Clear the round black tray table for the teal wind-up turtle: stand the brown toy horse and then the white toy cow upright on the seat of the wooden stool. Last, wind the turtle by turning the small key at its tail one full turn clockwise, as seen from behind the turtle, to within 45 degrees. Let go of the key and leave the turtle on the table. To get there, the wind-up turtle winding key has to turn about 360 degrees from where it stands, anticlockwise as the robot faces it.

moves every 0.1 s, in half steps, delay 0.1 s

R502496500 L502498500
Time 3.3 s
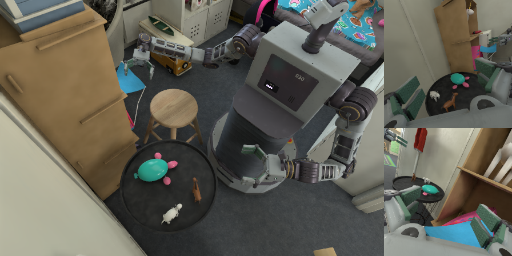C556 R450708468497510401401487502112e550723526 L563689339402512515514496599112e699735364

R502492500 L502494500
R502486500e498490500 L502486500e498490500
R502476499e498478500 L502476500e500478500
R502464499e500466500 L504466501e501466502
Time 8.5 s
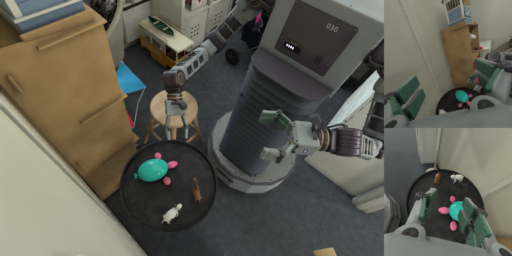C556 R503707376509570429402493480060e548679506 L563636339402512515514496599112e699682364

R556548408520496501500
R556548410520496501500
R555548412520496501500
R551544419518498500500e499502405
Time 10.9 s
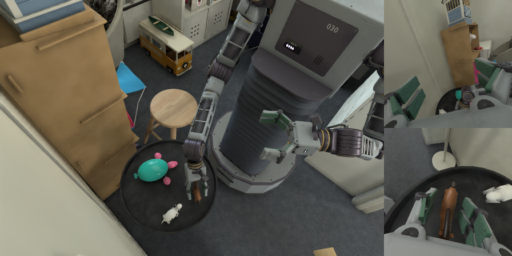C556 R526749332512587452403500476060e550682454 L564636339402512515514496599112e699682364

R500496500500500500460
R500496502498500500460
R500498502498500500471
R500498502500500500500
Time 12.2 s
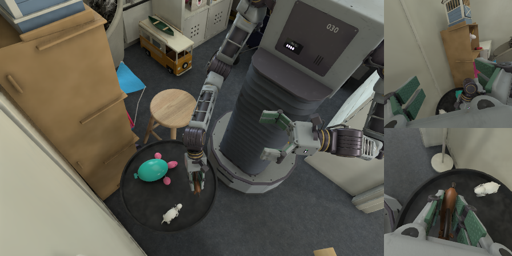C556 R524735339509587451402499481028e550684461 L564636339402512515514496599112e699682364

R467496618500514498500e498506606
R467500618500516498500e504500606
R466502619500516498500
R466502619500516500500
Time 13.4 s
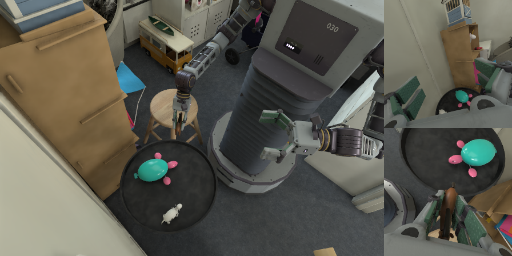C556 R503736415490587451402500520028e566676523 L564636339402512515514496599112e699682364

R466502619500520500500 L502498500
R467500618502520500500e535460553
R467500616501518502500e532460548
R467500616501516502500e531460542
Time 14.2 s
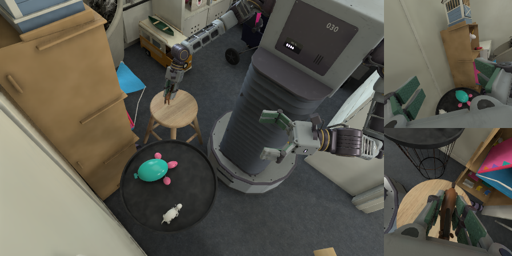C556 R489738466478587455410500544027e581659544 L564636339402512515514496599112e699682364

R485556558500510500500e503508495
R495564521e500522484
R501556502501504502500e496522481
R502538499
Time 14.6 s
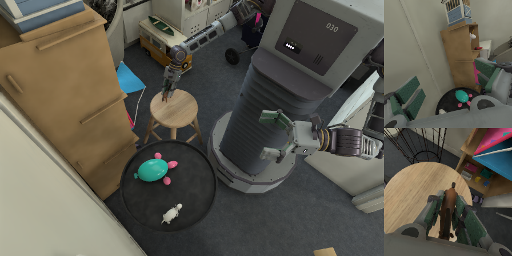C556 R486751477476587457413501549027e582660544 L563636339402512515514496599112e698682364

R504518499
hold
hold
hold
hold
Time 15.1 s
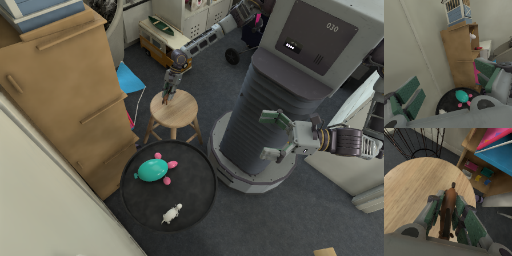C556 R486755476475587457414500550027e582662542 L563636339402512515514496599112e698682364

hold
hold
R502494500
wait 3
R500498500
R500504500
R502508500
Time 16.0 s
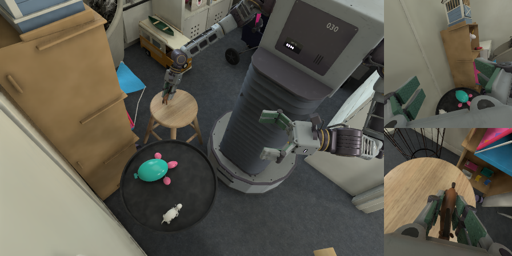C556 R486754477475587457414500550027e582662542 L563636339402512515514496599112e698682364

R502508500
R502506500
R502506500
R502508500
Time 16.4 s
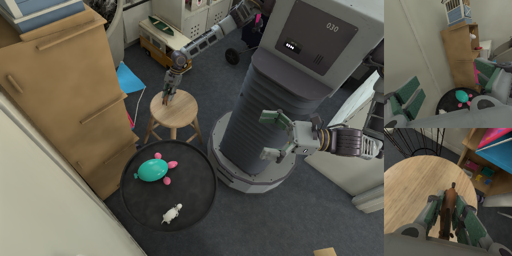C556 R486757477475587457414500550027e582662541 L563636339402512515514496599112e698682364

R502496500
R502496500
hold
hold
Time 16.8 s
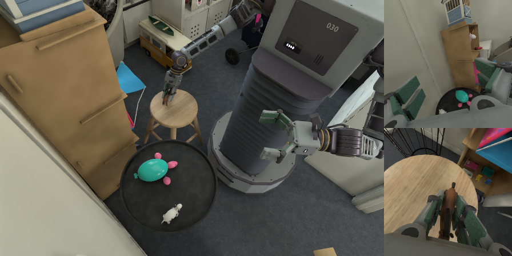C556 R486757477475587457414500550027e582663541 L563636339402512515514496599112e699682364

hold
hold
R502496500500500500531
hold
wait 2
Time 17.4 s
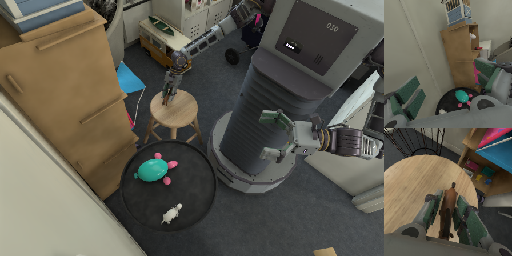C556 R486757477475587457414500550042e582663541 L563636339402512515514496599112e699682364

hold
R503480503
R506456510
R509428514
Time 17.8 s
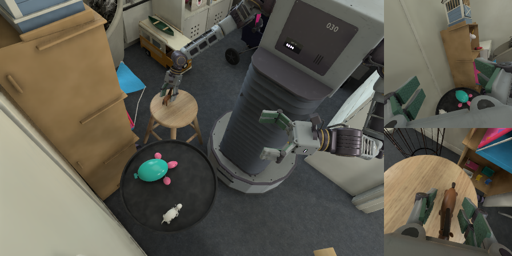C556 R486756477475587457414500550059e582662542 L563636339402512515514496599112e699682364

R513408513500500500510
R517412481501492502500e524480514
R519432435504484509500e506500499
R517458399509474514500
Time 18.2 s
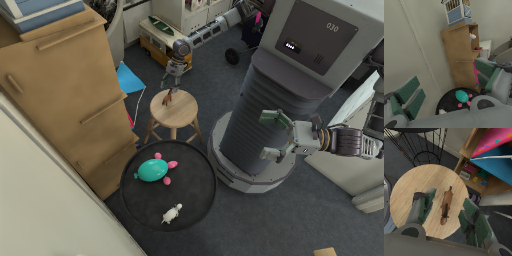C556 R489739478475587457412499548068e588656546 L564636339402512515514496599112e699682364

R516480385512464519500
R515492380513458524500
R515494380513454525500
R514492384515452526500e433526472
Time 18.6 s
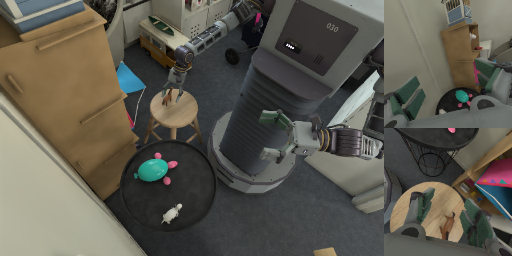C556 R492734454473587459405482525069e581661543 L563636339402512515514496599112e698682364

R513492388516452526500e427522471
R514494394516452526500e426522464
R513494398516450526500
R512494402516450526500
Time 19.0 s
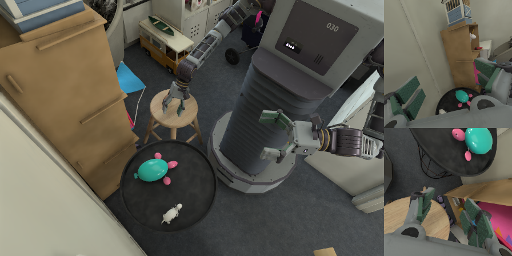C556 R494733429471587460408463487069e566667536 L563636339402512515514496599112e699682364

R512494404516450526500
R513494407516450526500
R513494407519452525500
R513492407519452525500e440518429
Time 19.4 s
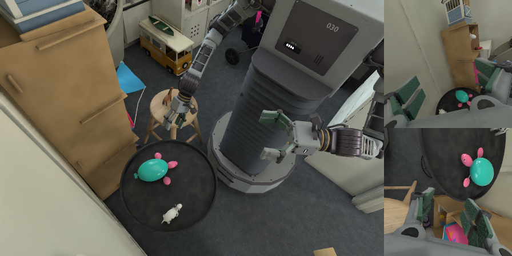C556 R497733408468586460430450449069e552672524 L563636339402512515514496599112e699682364

R511492406519450525500e443514425
R511494408519450525500e451512421
R513494407519452525500e460510417
R514494405519452525500e463508411
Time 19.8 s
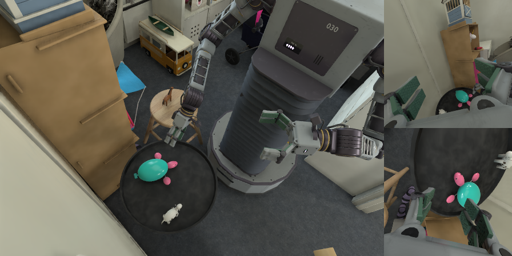C556 R499732387466586461464450421069e540675507 L563636339402512515514496599112e699682364

R512492404519452525500
R513494400521452523500
R513494398521452523500
R514492394521452525500
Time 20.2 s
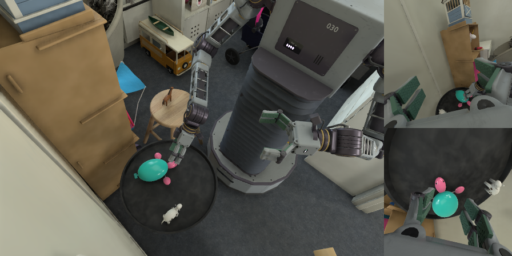C556 R501732366464585463504461408069e533677487 L564636339402512515514496599112e699682364

R515492389521452525500
R516492385521454523500
R515492382520456521500e495468378
R515492389516462518500e502464384
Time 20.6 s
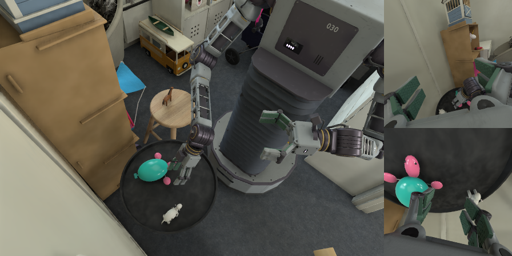C556 R504731341461584464542482411069e530674462 L564636339402512515514496599112e699682364

R513492400513470513500
R512494421510476510500
R510494441506484508500
R508496467503492503500
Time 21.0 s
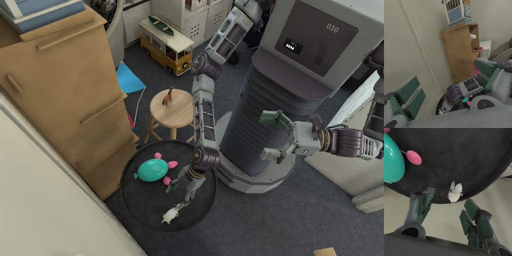C556 R506730319459584464564498423069e532666439 L564636339402512515514496599112e699682364

hold
hold
hold
R500498502
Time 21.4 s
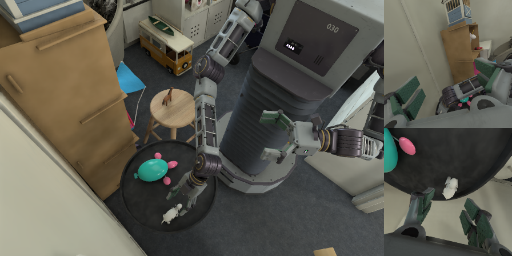C556 R507730314459584464567501425069e534664434 L564636339402512515514496599112e699682364

hold
R498502500
R492516492
R485532484498500500500
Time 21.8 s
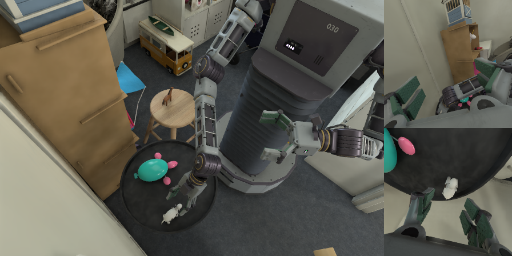C556 R506731314459584464566500425069e534664434 L564636339402512515514496599112e699682364

R482544481
R479550483
R483548484
R487544487
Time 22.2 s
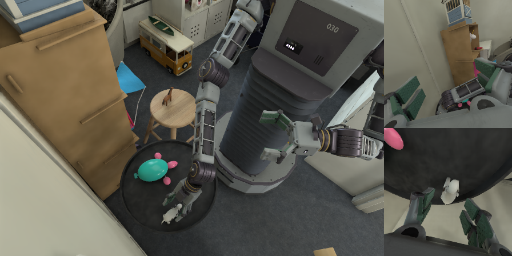C556 R502740310460584464566500425069e539662427 L564636339402512515514496599112e699682364

R490534491
R491526494
R495516497
hold
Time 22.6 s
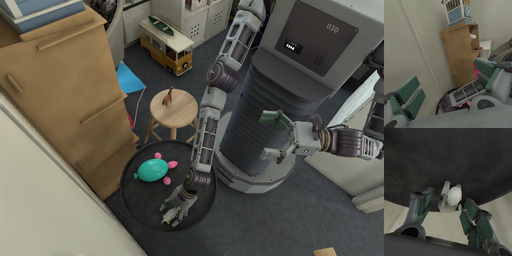C556 R499749307460584464566500425069e546656416 L564636339402512515514496599112e699682364

hold
R501494506500500500460
R501496506500500500460
R501496504500500500460
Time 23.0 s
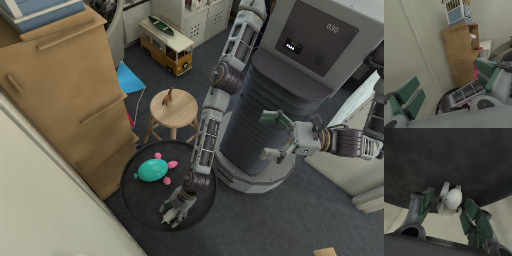C556 R499750307460584464566500425069e548654413 L564636339402512515514496599112e699682364

hold
hold
hold
R501494504500500500460
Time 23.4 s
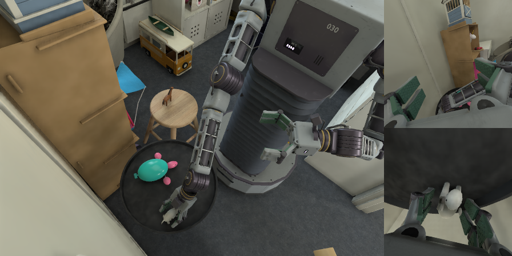C556 R499751307460584464566500425066e548654413 L564636339402512515514496599112e699682364

R501494504500500500472
hold
hold
hold
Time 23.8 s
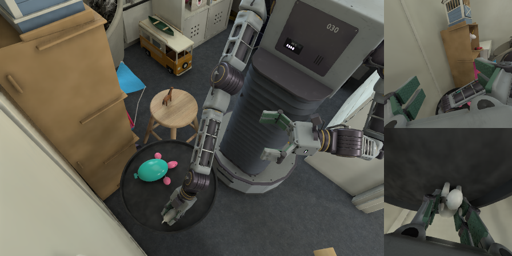C556 R499751307460584464566500425039e549654413 L564636339402512515514496599112e699682364

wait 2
R501478504
R501460504
R500448508498502500500
R500436508498504500500
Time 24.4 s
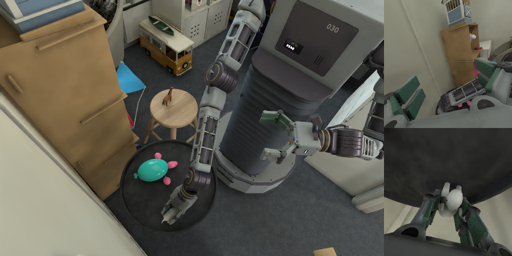C556 R499745307460584464566500425039e544657417 L564636339402512515514496599112e699682364

R500428510500506500500e462504530
R499434522500508500500
R500454545500508500500
R500470562500508500500
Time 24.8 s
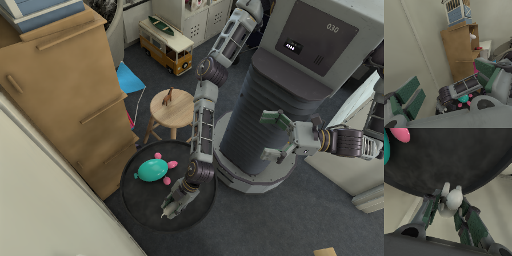C556 R500732311458584465563499422039e536660427 L564636339402512515514496599112e699682364

R501478576500508500500
R503488593500512498500
R503498610502516499500
R504502618502516500500
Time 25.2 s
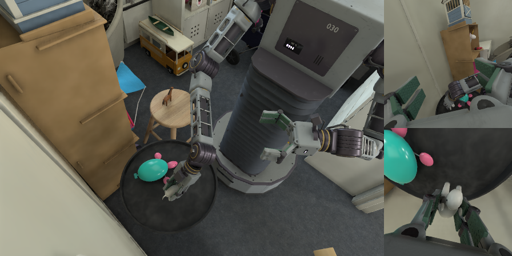C556 R500728328456584468557499418039e529667444 L564636339402512515514496599112e699682364

R503504622500518500500e481518598
R503504622500520500500e484510597
R503504622502520500500
R503502622502520500500
